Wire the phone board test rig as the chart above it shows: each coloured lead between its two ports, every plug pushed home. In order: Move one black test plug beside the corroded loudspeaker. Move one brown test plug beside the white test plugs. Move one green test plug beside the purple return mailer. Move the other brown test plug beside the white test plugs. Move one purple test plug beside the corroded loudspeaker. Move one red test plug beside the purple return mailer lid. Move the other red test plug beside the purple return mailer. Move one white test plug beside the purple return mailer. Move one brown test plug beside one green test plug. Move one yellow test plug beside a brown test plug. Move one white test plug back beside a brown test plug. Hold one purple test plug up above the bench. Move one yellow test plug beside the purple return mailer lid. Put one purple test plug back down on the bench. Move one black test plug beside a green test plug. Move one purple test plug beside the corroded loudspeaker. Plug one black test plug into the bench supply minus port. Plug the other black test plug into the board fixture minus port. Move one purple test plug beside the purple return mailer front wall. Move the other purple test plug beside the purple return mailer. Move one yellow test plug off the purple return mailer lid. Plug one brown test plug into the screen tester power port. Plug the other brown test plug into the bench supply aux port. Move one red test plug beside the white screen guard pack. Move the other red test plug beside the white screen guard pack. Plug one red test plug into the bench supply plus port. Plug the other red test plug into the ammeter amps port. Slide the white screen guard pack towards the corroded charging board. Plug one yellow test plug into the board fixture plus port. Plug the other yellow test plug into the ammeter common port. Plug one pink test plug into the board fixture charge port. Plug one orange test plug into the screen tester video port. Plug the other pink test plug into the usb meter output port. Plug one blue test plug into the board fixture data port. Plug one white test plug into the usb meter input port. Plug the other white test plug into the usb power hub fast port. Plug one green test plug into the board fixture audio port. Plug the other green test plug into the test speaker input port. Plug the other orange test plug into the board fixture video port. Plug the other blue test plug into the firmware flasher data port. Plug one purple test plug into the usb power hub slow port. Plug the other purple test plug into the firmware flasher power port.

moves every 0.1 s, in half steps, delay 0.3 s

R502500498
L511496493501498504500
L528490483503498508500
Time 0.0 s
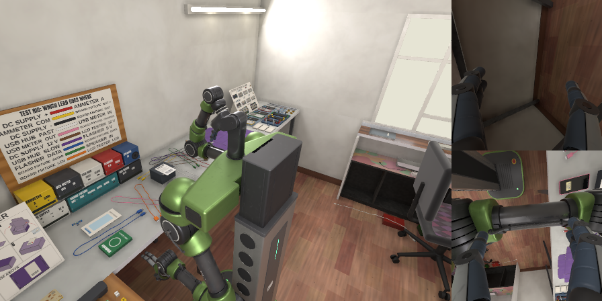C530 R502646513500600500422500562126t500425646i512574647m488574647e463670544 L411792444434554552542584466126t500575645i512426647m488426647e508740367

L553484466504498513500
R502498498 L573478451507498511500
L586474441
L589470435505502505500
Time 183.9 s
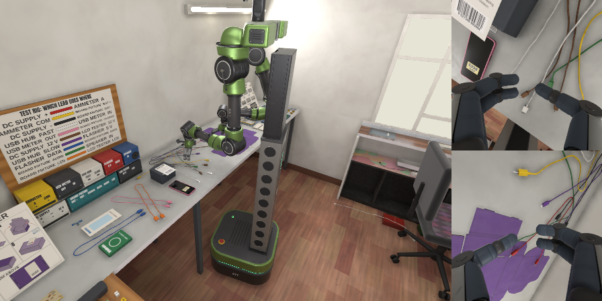C530 R488711644453588509412453502026t500478629i512522631m488521630e584647628 L443718590490598482505519598023t500521629i512481631m488481630e514655525

L526526657515472492500
L526526655515472492500
L526526646513474494500
L523526632513478496500
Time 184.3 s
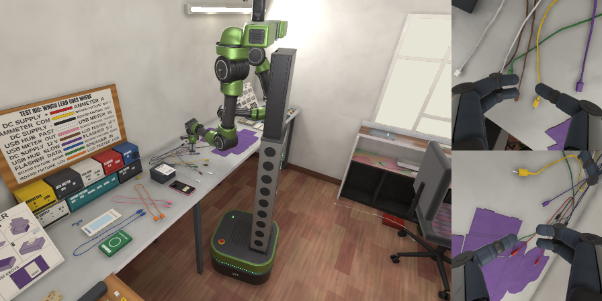C530 R488711644453588509412453502026t500478629i512522631m488521630e584647628 L448723615497599487491512599023t500521629i512481631m488481630e504655535

L518528599510484497500
L512530566508488499500
L506524533
hold
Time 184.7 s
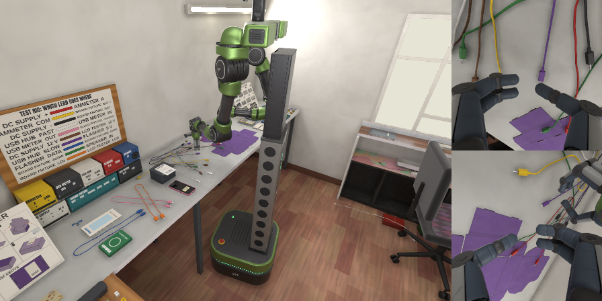C530 R488711644453588509412453502026t500478629i512522631m488521630e584647628 L452727639502600494478507597023t500521629i512481631m488481630e497652550

hold
hold
hold
hold
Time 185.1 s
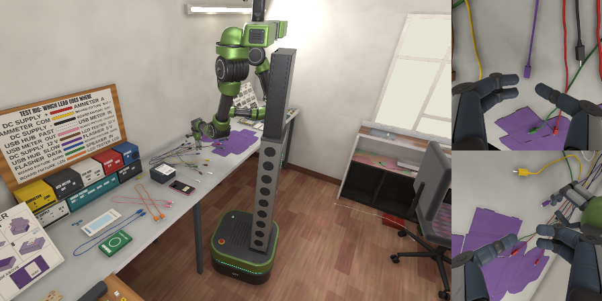C530 R488711644453588509412453502026t500478629i512522631m488521630e584647628 L453731645503600496474505596023t500521629i512481631m488481630e494649557

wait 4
L501498496
hold
hold
hold
L498514498500502500500
L497530496500504500500
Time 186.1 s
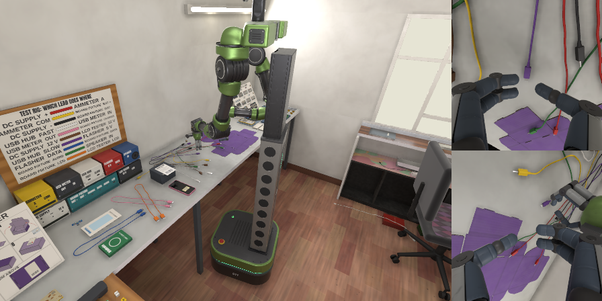C530 R488711644453588509412453502026t500478629i512522631m488521630e584647628 L453731645502600496474504597023t500521629i512481631m488481630e494649557

L495546495500506500500
L495552493
L497548496
L499540496
L501534496
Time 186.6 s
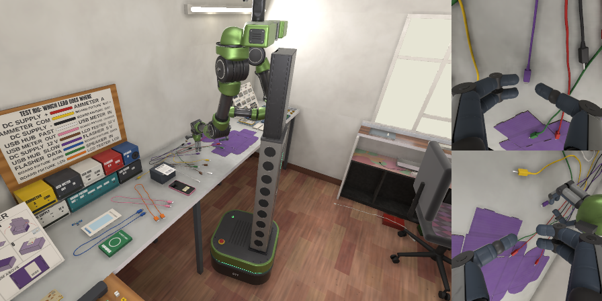C530 R488711644453588509412453502026t500478629i512522631m488521630e584647628 L452735645503600496476504597023t500521629i512481631m488481630e493649558

L502526498
L502516498
Lt500501502
hold
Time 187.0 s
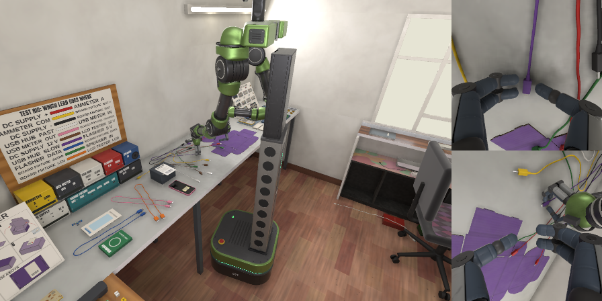C530 R488711644453588509412453502026t500478629i512522631m488521630e584647628 L452742644503600496477504597023t500521629i512481631m488481630e491647562

Lt500503503
L503510492t500503504
Lt500504504
hold
Lt500498503i500505500m500505500
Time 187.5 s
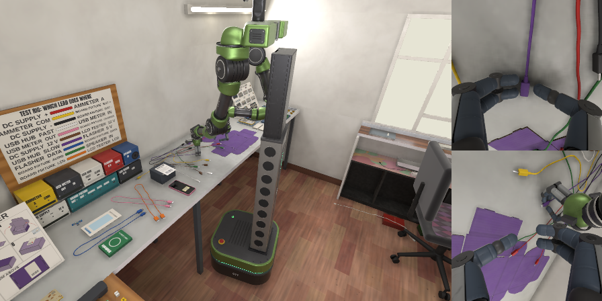C530 R488711644453588509412453502026t500478629i512522631m488521630e584647628 L451743645502600497477503597020t500518628i512481631m488481630e491647563

Lt500498502
Lt500497502i500505500m500505500
Lt500497501i500505500m500505500
Lt500497501i500505500m500505500
Lt500497502i500505500m500505500
Lt500501501i500501499m500501499
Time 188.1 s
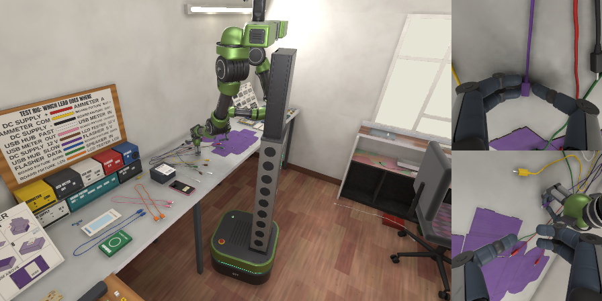C530 R488711644453588509412453502026t500478629i512522631m488521630e584647628 L451743646502600497477503597014t500516628i512485631m488485630e491647563

Lt500498499i500502498m500502498
Lt500495497i500504497m500504497
L505510491498500498500t500494497i500505497m500505497
hold
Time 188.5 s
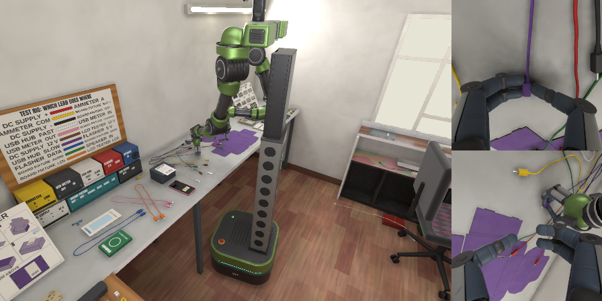C530 R488711644453588509412453502026t500478629i512522631m488521630e584647628 L451743646502600497477503597009t500514628i512488631m488488631e491647563

hold
Lt500495499
hold
hold
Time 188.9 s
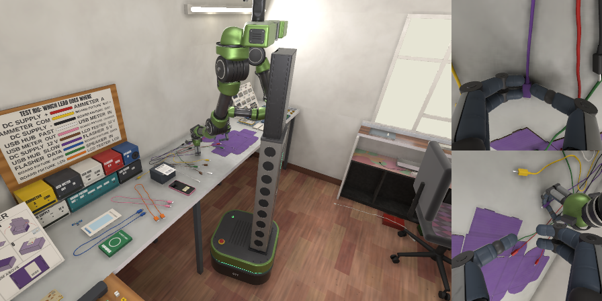C530 R488711644453588509412453502026t500478629i512522631m488521630e584647628 L451744645502600497477503597008t500513626i512488629m488489630e491647563

R499502494500508498500t500501500i500499500 L503494490500502498500
R493506489499520496500t500504498i500497498m500497499 L504480488502504496500
R488512480497536492500t500501500i500499500m500499500 L496460485504506497500
R485518474496550487500t500504498i500497499m500497499 L484440486506508497500t500496498m500504498
R480524465494564483500t500501500i500499500m500499500 L470420482504514497500t500497499i500504498
R477528461490574481500t500504498i500497499m500497499 L461408475504522499500
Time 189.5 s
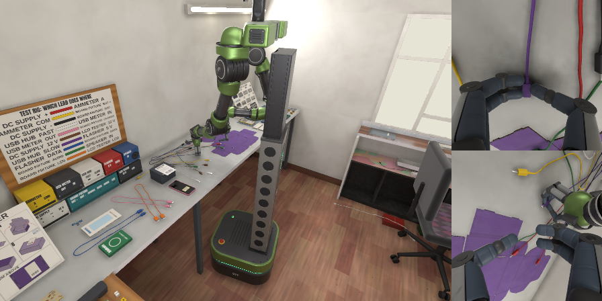C530 R488712643454588511412453506025t500479629i512521631m488521630e583647629 L452743644503600497478504597008t500513627i512488630m488488630e491647561

R473532458488580480500t500500501i500499500m500499500 L459406456500534500500t500496498i500505498
R473532460484582482500t500503499i500497499m500497499 L462414435496542499500t500495498m500505498
R473532460482584484500t500498502i500500501m500501501 L465424415492554499500t500494497
R475532460479584487500m500501501 L464434403490562497500i500506497
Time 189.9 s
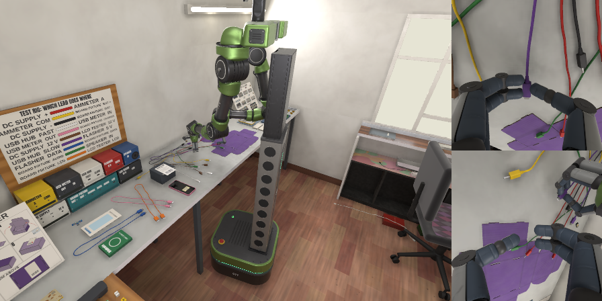C530 R485715639467592521415461535020t500482628i512519630m488519630e575651632 L448732642504600500485501599008t500513628i512488630m488488630e492649555

R475532460479584489500 L457444396492570497500m500506497
R475532462479584491500 L449452395492576497500
R475532462477584493500 L436456399496582498500
R477532463476584497500 L426460404498586498500
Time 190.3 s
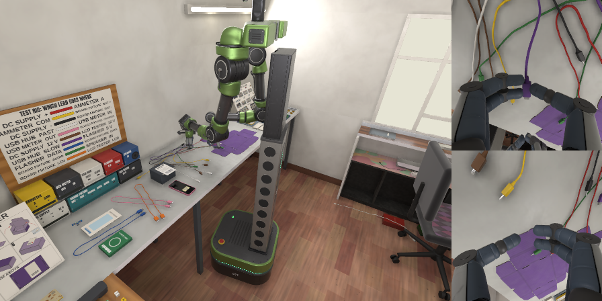C530 R481721633486596524438473573019t500482629i512518630m488518630e563653633 L441719630504600496512504599008t500513627i512488630m488488630e492651549

R478530467478578499500 L415464410500586500500
R481526471482568502500 L409468420502584502500
R487520476486552502500 L410474430505578507500
R492514483489538505500 L417480441507570509500
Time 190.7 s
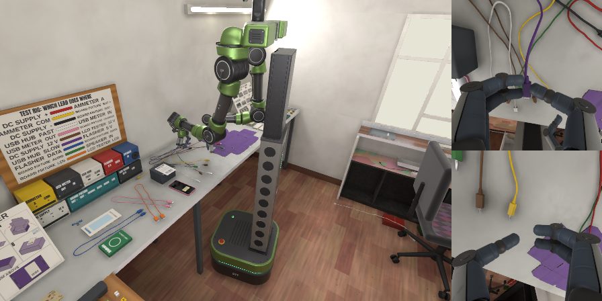C530 R477726627499599516472484595020t500481629i512518631m488518630e558654632 L433712616502600492548506588008t500513627i512488630m488488630e487650547

R497508490494522503500 L433482455510558515500
L450482469513544522500t500495498m500505497
L471484478515528524500t500497499i500505498m500504498
L488486484513516522500
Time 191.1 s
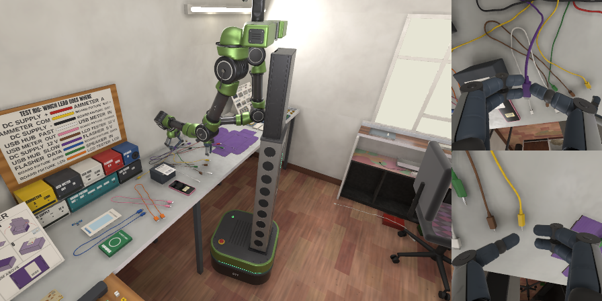C530 R474730622503600505511494599020t500481629i512518631m488518630e558654632 L417707602496600496584506554007t500513627i512488630m488488630e478647549

L499490490508506515500
L501494496505502509500t500496498
L500498498501500504500
hold
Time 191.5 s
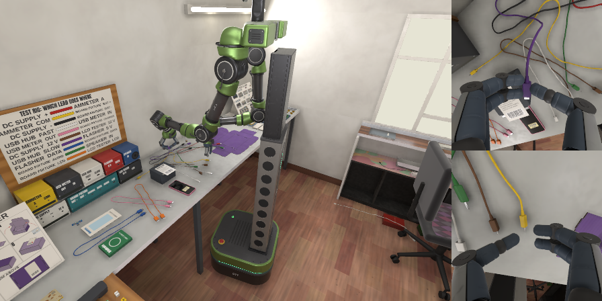C530 R473731622503600504516496599020t500481629i512518631m488518630e559654632 L410705598484599506592513536008t500513628i512488631m488488630e478648546

hold
L502498500
hold
hold
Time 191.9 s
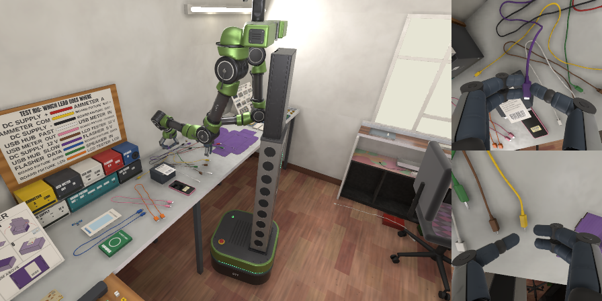C530 R473731622503600504515496599020t500481629i512518631m488518630e559654632 L410704597481598508592515536008t500513628i512488631m488488630e480649545

L504498501
hold
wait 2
R494514499
R490530499
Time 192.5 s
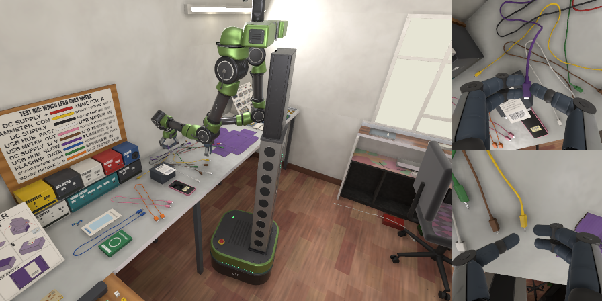C530 R473731622503600504515496599020t500481629i512518631m488518630e559654632 L410704598481598508592515536008t500513628i512488631m488488630e480649545

R486546498500498500500
R488552498
R492550499
R498542500
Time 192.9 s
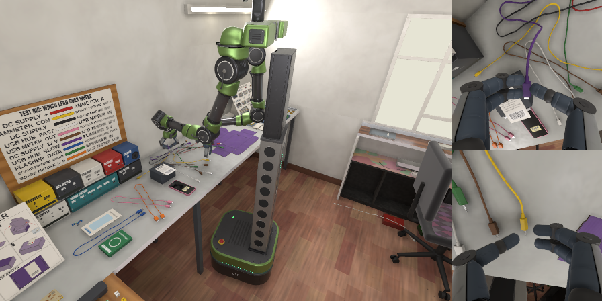C530 R472734622503600504515496599020t500481629i512518631m488518630e557654632 L410704598481598508592516536008t500513628i512488631m488488630e480649545

R502534500
R502526500
R502518500
hold
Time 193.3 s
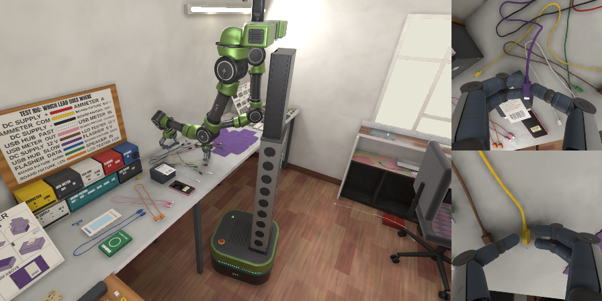C530 R471742622503600504515496599020t500481629i512518631m488518630e553655632 L410704598481598508592515536008t500513628i512488631m488488630e480649545

Rt500498502
R502510502t500497503 L500500502
Rt500497504
Rt500496504i500501500
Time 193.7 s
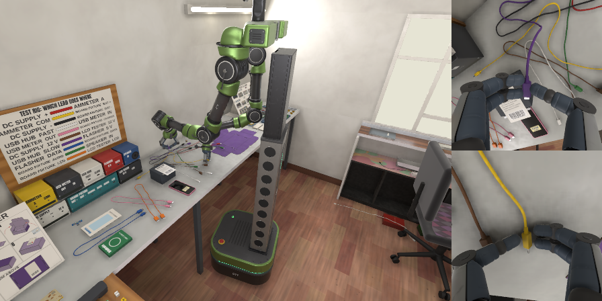C530 R471743621502600503514496599018t500482627i512518630m488518630e552655632 L410704597480598508592516536008t500513628i512488631m488488630e480649545

Rt500501503i500495500m500495500
Rt500502502
hold
Rt500502502i500495500m500495500
Rt500498502i500499500m500499500
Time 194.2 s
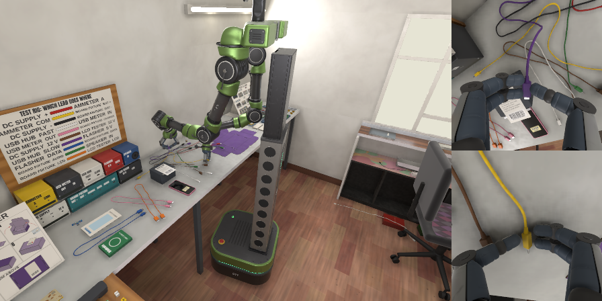C530 R471743621502600503514497599018t500483627i512518630m488518630e552655632 L410704598481598508592515536008t500513628i512488631m488488630e480649545

Rt500501500i500498499m500497498 Lm500503499
Rt500504498i500496497m500496497
Rt500505498m500495497
Ri500496498
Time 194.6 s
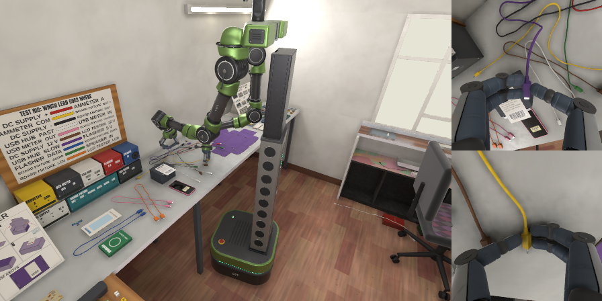C530 R470743621502600503514497599011t500485627i512513630m488514631e552655632 L410704598481598508592515536008t500513628i512488631m488488630e480649545

Ri500496499
Rt500503501m500497500
Ri500497500
hold
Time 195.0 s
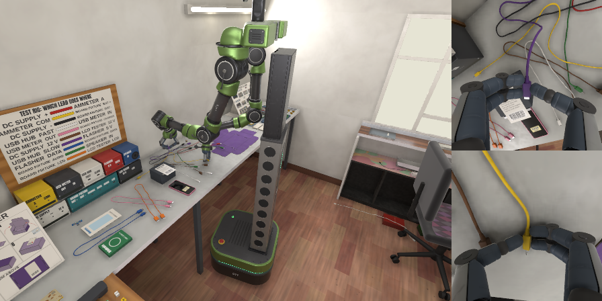C530 R470744621502600503515496599009t500486625i512512629m488512629e552655632 L410704598481598508592515536008t500513628i512488631m488488631e480649545

Rt500503500i500495499m500496499
hold
hold
R506504501
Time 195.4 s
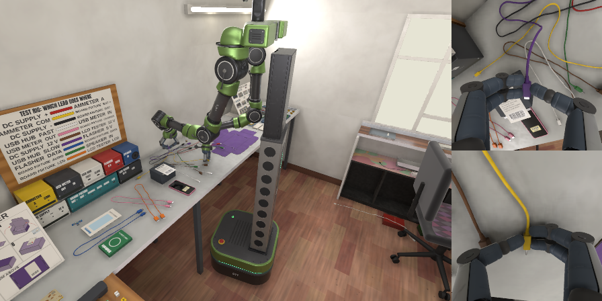C530 R470744621502600504515496599006t500488626i512512629m488511629e552655632 L410704598481598508592515536008t500513628i512488631m488488631e480649545

R504496501500498498500
R502482502501498496500
R485464508t500504499i500495498m500495498
R466446516
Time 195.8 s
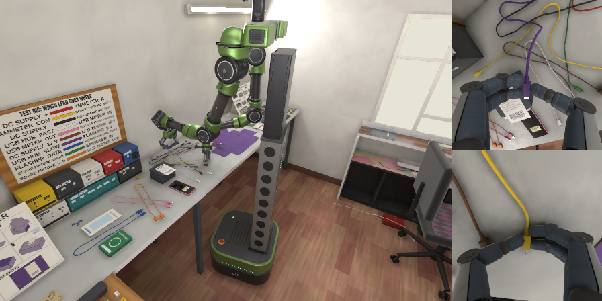C530 R470744621502600504515496599005t500488626i512511629m488511629e552655632 L410704598481598508592515536008t500513628i512488631m488488631e480649545

R444430525502502500500t500503500i500497499m500497499
R432416530504502501500i500496499
R425402531t500503499m500496498
R427394531
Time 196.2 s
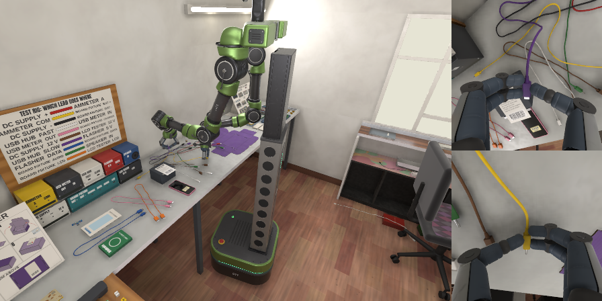C530 R468738623504600504514496599005t500488627i512511630m488510630e551655632 L410704598481598508592515536008t500513628i512488631m488488631e480649545

R436386528502498500500
R444380525502496500500
R455376522504492501500
R463374521504490502500t500504498i500495497m500495497
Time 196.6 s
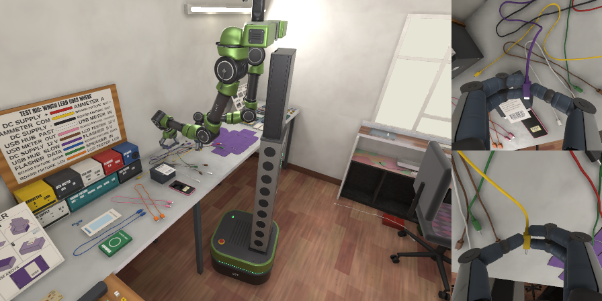C530 R456723628503600505515494599005t500488628i512511631m488511630e543655633 L410704598481598508592515536008t500513628i512488631m488488631e480649545

R473374523505488505500t500505497i500494497m500494497
R478374527505488511500t500506497
R483378536508488517500
R484386548511488524500
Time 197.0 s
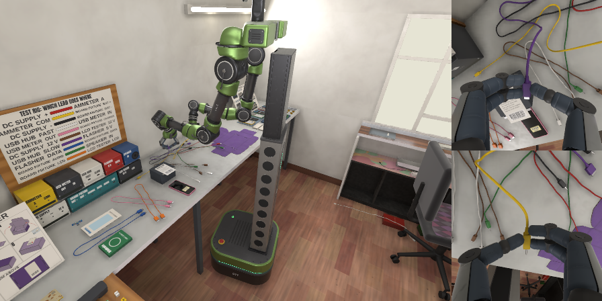C530 R448703632502600507510493599005t500488628i512511631m488511630e535654634 L410704598481598508592515536008t500513628i512488631m488488631e480649545

R480400562514488530500i500494497m500494497
R474414575520488535500
R466430590525484538500
R459444600529478538500t500505498
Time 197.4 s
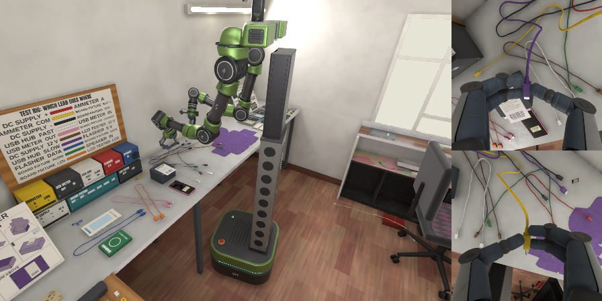C530 R444683638491599511504489599005t500488627i512510631m488510630e531654635 L410704598481598508592515536008t500513628i512488631m488488631e480649545

R452462607536468533500t500503499i500496498m500496498
R448480610541462525500
R449506610544454516500t500504498i500495497m500495497
R458530609544450506500t500505497i500494497m500494497
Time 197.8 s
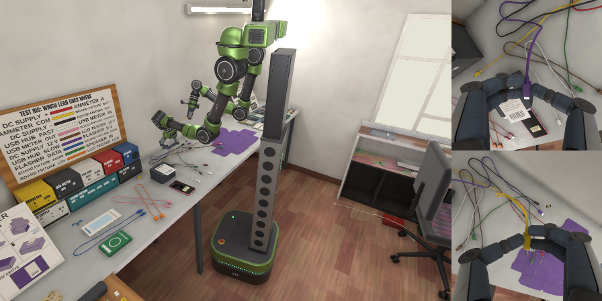C530 R438672653469593522498476597005t500488627i512510631m488510630e530653637 L410704598481598508592515536008t500513628i512488631m488488631e480649545

R474556606541448495500t500506497
R491576602536448485500
R510592596529450478500
R525600590524452473500
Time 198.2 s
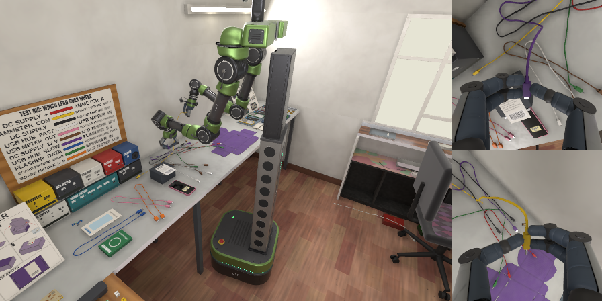C530 R429673672455583533478454586005t500488628i512510631m488510630e526652640 L410704598481598508592515536008t500513628i512488631m488488631e480649545

R536604583514458470500
R542604578508462467500
R549604573500470466500
R552602569494476465500
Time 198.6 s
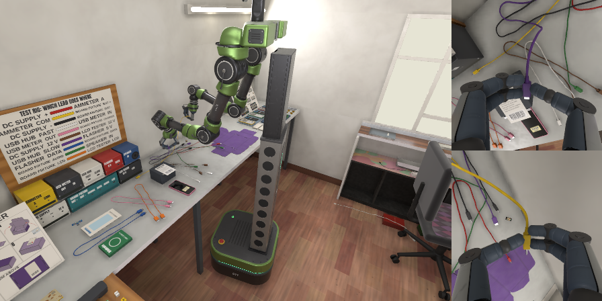C530 R429685686454582534453446570005t500488627i512510631m488510630e523651644 L410704598481598508592515536008t500513628i512488631m488488631e480649545

R557604562488482464500
R559602556484488466500
R558604550485492472500
R554604547487496478500
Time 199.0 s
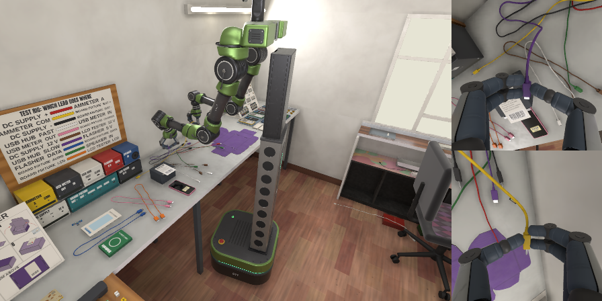C530 R438705700466590526430457557005t500488627i512510631m488510630e519649649 L410704598481598508592516536008t500513628i512488631m488488631e480649545

R549604543492498487500
R543600542495500491500
R534590535
R524578529
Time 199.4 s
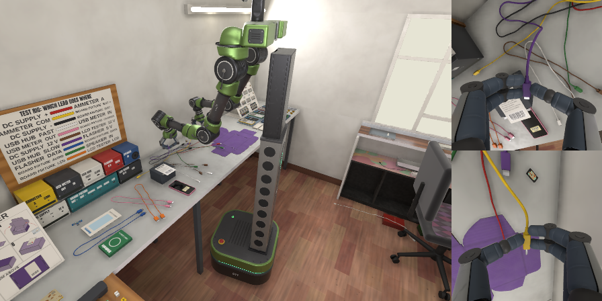C530 R447723708480596517422474556005t500488627i512510631m488510630e513645657 L410704598481598508592516536008t500513628i512488631m488488631e480649545

R516562520
R507548511
R503528504
hold
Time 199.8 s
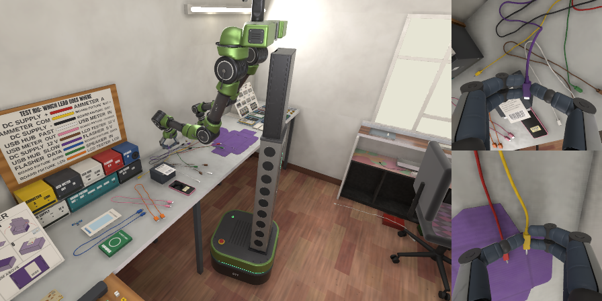C530 R452738714482597515421477557005t500488627i512510631m488510630e508640665 L410704598481598508592516536008t500513628i512488631m488488631e480649545

hold
R502502498
hold
hold
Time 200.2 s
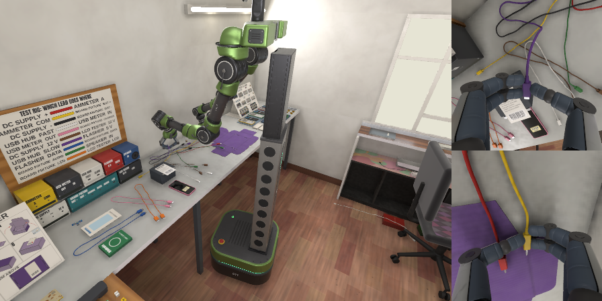C530 R452742715482597516421476557004t500489626i512510631m488511631e503635670 L410704598481598508592516536008t500513628i512488631m488488631e480649545

hold
R502500498 L502498500500492500500
Rt500501500i500497497m500497497 L502498500498480498500
R502498498t500495502i500503499m500503499 L502498500499462496500
